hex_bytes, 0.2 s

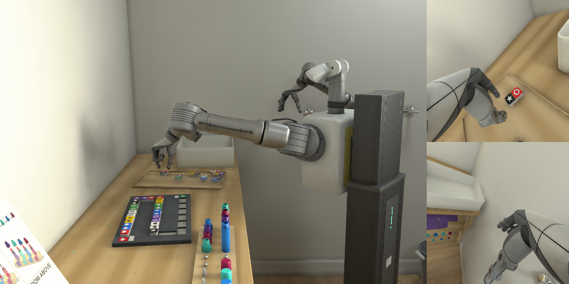R 402 289 2190, 0 100 0, -72 0 70, 104, tips 9 -10 133, 25 112 135, 7 113 135, -11 113 131. L -242 490 1842, 1 100 0, 92 -1 -38, 20, tips 14 -25 134, 16 -76 136, 7 -47 80, -11 -43 71. Base. Camera 1349, 0 20 98, 100 2 0

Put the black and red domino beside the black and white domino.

7FB80080280080080000080080080080080080080080080080080080091B78C8458018056B6CF2800800800800800800800800800800800800800800800
